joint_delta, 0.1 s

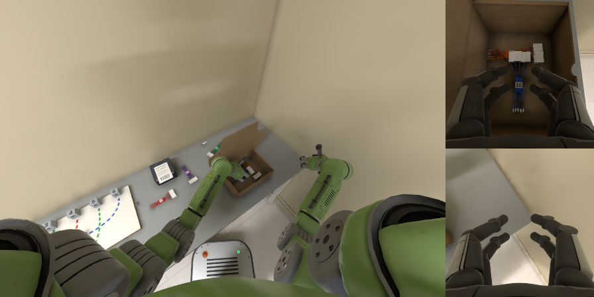R joints 43 -9 30 89 42 -85 70, 509 -500 150, 63 -20 -75, -5 -97 22, 37, tips 18 -27 146, 18 27 147, -18 27 147, -18 -27 146. L joints -32 4 15 79 40 -78 80, 501 -148 65, 29 -51 -81, -87 -49 0, 37, tips 18 27 147, 18 -26 146, -18 -26 146, -18 27 146. Torso joints 795. Base. Head -3 53. Camera 107 -7 833, 60 -3 -80, -6 -100 0

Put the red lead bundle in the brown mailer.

R500499504503502494504499t500500500i500500500m500500500r500500500 L520427540600534411540501t500500500i500500500m500500500r500500500 T497
